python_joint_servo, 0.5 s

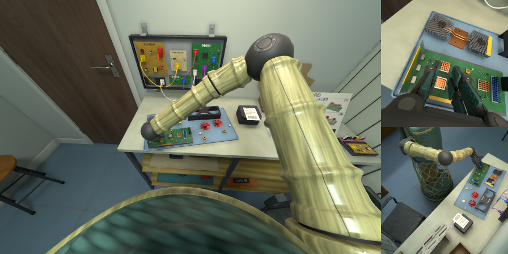R joints 112 -12 60 110 -122 -59 -66, 554 342 71, 54 24 -81, 41 -91 0, 27. Torso joints 716. Camera 127 22 680, 65 18 -74, 27 -96 0
arm.servo_j([1.949, -0.213, 1.055, 1.923, -2.130, -1.035, -1.155])
arm.gripper.move(0.027)
torso.move(0.716)

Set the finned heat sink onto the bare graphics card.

arm.servo_j([1.963, -0.244, 1.132, 1.761, -1.827, -1.134, -1.193])
arm.gripper.move(0.046)
